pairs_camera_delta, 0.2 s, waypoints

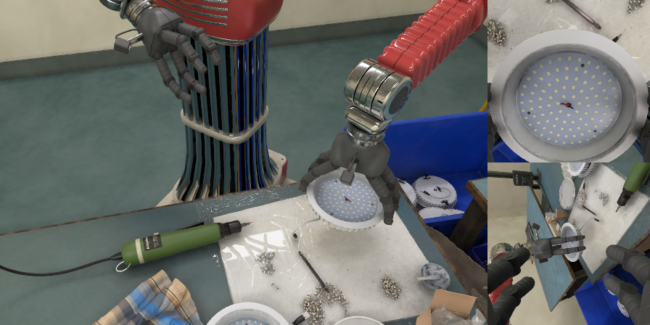R -79 -153 742, 65 76 -8, -35 39 85, 79, tips 18 -48 147, 18 47 147, -18 47 147, -18 -47 147. L 193 63 761, -1 72 70, -88 -34 34, 126, tips 18 81 142, 18 -80 142, -18 -82 141, -18 81 142. Camera 689, -1 -71 -71

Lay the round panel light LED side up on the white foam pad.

R: position x=+0 y=+0 z=+0 grip=+1 thumb thumb_x=+0 thumb_y=+0 thumb_z=+0 index index_x=+0 index_y=+1 index_z=+0 middle middle_x=+0 middle_y=+0 middle_z=+0 ring ring_x=+0 ring_y=+0 ring_z=+0 | L: position x=+21 y=+29 z=+22 rotation rx=-0.3 ry=+5.3 rz=+5.2 thumb thumb_x=-1 thumb_y=-23 thumb_z=+7 index index_x=+1 index_y=+35 index_z=+9 middle middle_x=+1 middle_y=+37 middle_z=+10 ring ring_x=+1 ring_y=-35 ring_z=+9
